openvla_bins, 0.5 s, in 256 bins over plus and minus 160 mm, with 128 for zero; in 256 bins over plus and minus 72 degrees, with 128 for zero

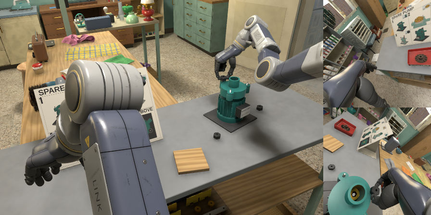R 268 -134 1105, 4 85 53, -100 4 1, 10, tips 15 29 124, 16 64 125, 7 44 71, -10 40 63, -21 39 57. L -148 128 443, 5 85 53, 89 20 -40, 96, tips 15 12 123, 21 -106 124, 4 -106 125, -13 -107 122, -28 -104 102. Base. Camera 667, -4 -85 -53

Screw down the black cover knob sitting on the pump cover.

127 128 128 132 216 183 0 128 129 128 128 128 128 128 128 125 128 128 125 128 129 125 128 128 128 128 128 128 255 128 128 128 128 128 128 128 128 128 128 128 128 128 128 128 128 128 128
